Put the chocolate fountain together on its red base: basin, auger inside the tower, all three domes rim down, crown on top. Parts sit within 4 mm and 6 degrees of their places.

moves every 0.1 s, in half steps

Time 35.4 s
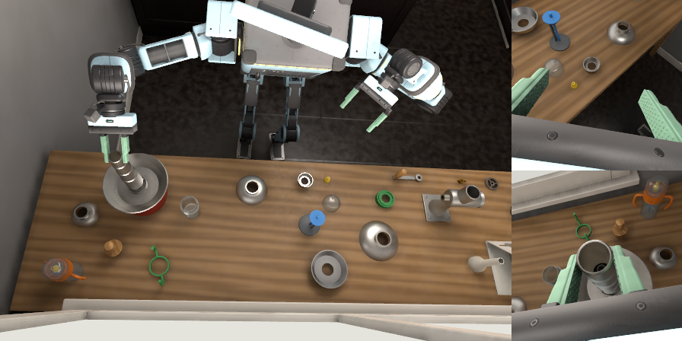C569 R424722336500567425400500500038e414738433 L602735384445566448442514580110e688752419

R502542500
R502528500
R500520502
R498516500
R500514500
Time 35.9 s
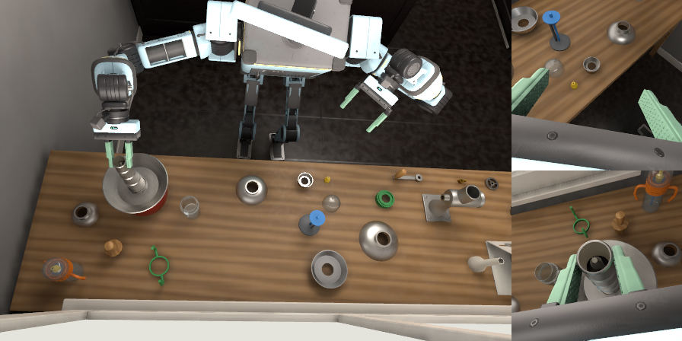C569 R424731336500567425400500500038e412741438 L602735384445566448442514580110e688752419

R500508500
R500506500
hold
hold
R500504500502500500517
R498500500
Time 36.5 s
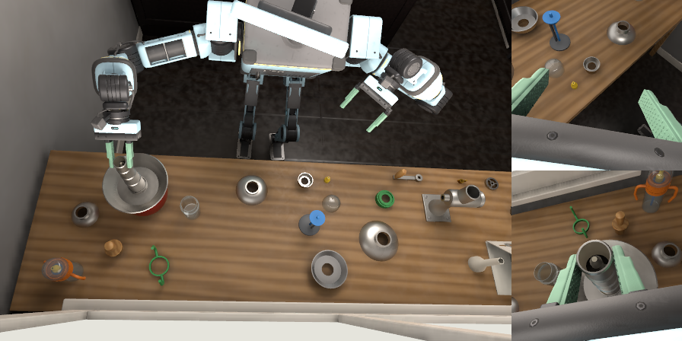C569 R424731337500567425400500500045e412741438 L602735384445566448442514580110e688752419

hold
R500498500
hold
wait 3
R501486514 L510512479500492500497
R504470531 L521524453502482502491
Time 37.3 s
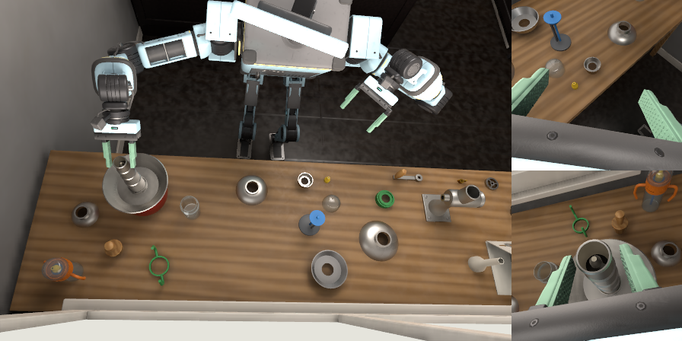C569 R424730337500567426400500500055e412740438 L603736383446566447440514579109e688752420

R515456552 L534538427504472503500
R531456565 L543546412504464503495
R550466568 L548550405504462503500
R567476567 L548550403501460504494
R575484565 L549550401501460504500
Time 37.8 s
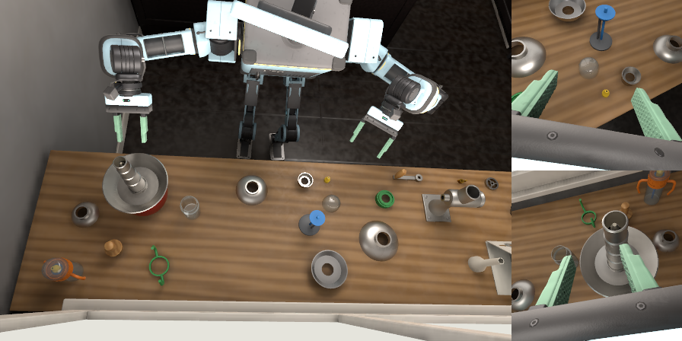C569 R434720354499566425400499500055e410737445 L613748360463566435418510557090e689758423

R576486563 L549552401501460504494
R565488555 L548550403501460504500
R552488546 L548550403501462506496
R538490536 L548550403501462506500
R524494523 L548552403501462506500
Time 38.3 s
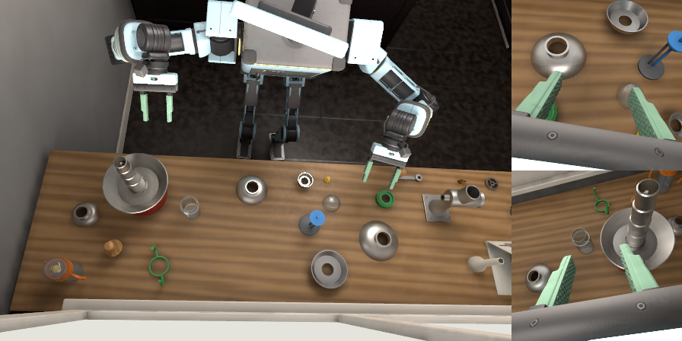C569 R450716368499566425400499500055e410735444 L626762334484566427403505525080e683766418

R510496510 L546554405499462506500
L546554407499464504500
L538552417499466504500
L529546430499470504500
L517536452500478502500
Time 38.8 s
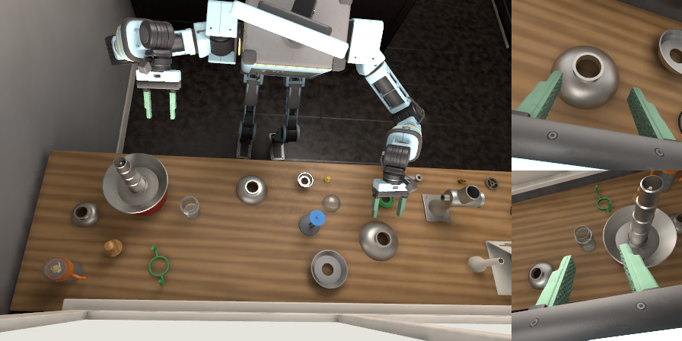C569 R452716369500567425400500500055e410735444 L637776311505566425400501494080e673773410

L509524471498486502500
L503512486498492502500
hold
hold
hold
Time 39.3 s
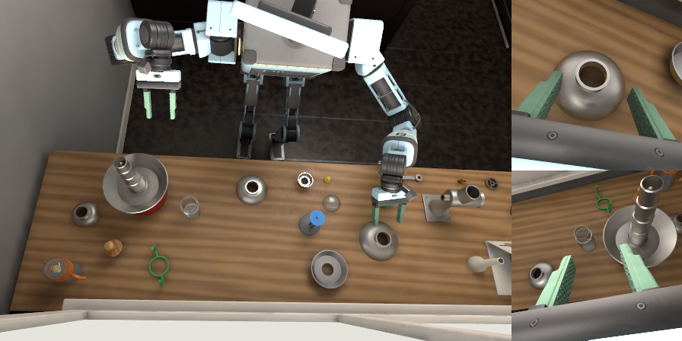C569 R452716369500567425400500500055e410735444 L638779307509566425401500487080e670775408

L503514486
L507528473
L509538465
L507540465
L504538466
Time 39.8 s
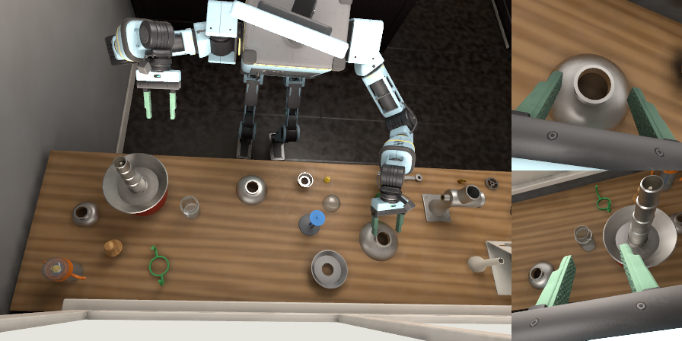C569 R452716369500567425400500500055e410735444 L640788300509566425401500488080e667776406

L506536469
L505528474
L504520480
L500510490
hold
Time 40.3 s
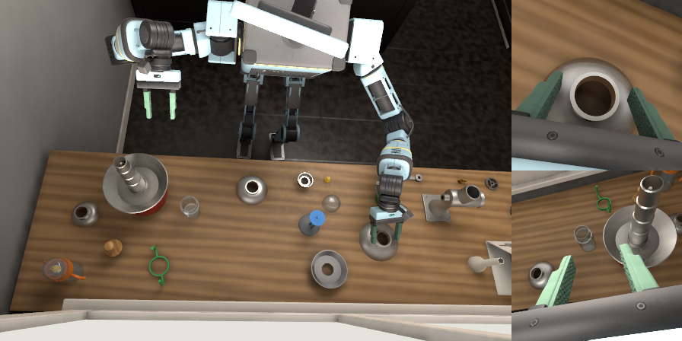C569 R452716369500567425400500500055e410735444 L641793295509566425401500488080e664778404

hold
L500500500500500500463
hold
hold
hold
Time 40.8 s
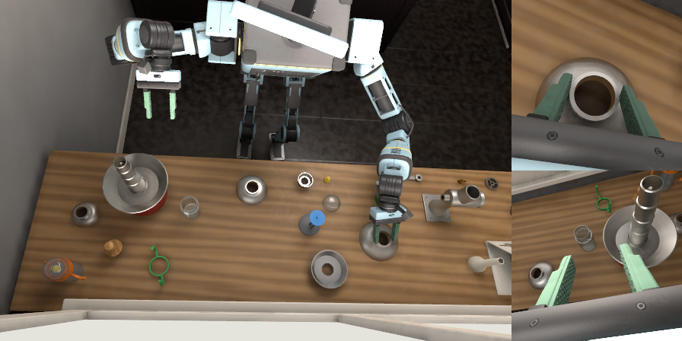C569 R452716369500567425400500500055e410735444 L641793295509566425401500488058e664778404

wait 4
L498474502500504500500
L493446505500508500500
L477418512500514500500
L459408521500522500500
L446402529500530500500
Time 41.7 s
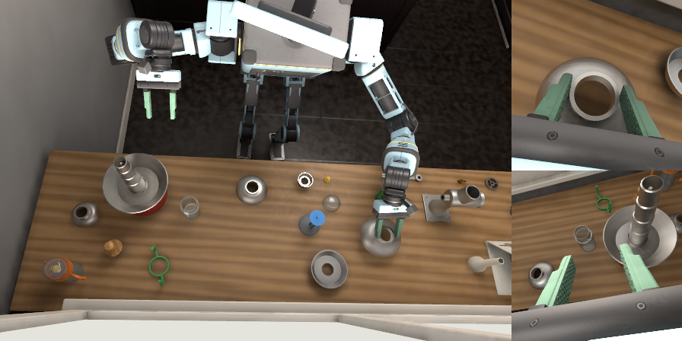C569 R452716369500567425400500500055e410735444 L636779297502566425400500498058e666772402

L437406533500534500500
L430412538500536500500
L426416539500536500500
L425414541500534500500
L425416541500534500500
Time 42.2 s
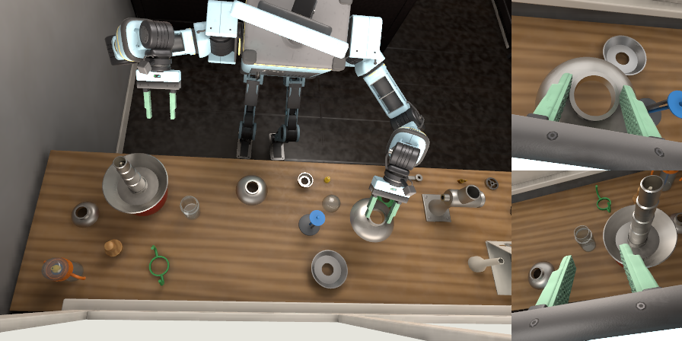C569 R452716369500567425400500500055e410735444 L618755307478566428404500529058e665763398

L427416541500534500500
L425416543500534500500
L427416543500532500500
L427416543500532500500
L427416543500532500500
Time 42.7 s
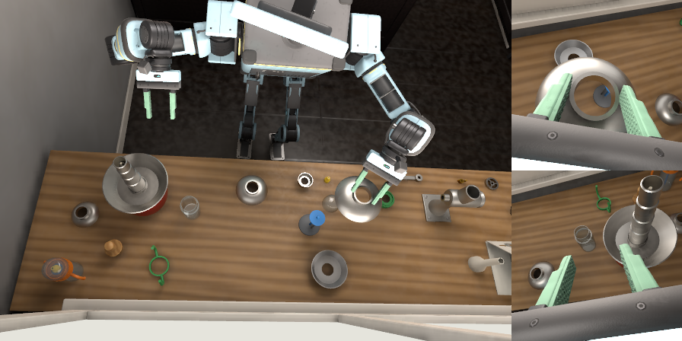C569 R452716369500567425400500500055e410735444 L598732319458566438418500557058e658752390

L429418542500532500500
L429416544500534502500
L431418544500534502500
L438424539500530500500
L449434531500524500500
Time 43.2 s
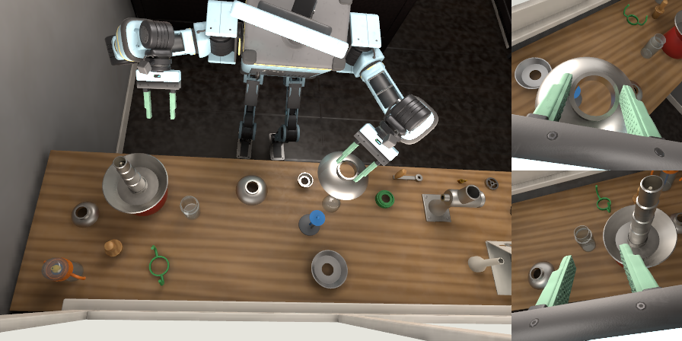C569 R452716369500567425400500500055e410735444 L580711330441566453438500578058e647737383

L463452524500518500500
L477468516500512500500
L489486506
L498496502
hold
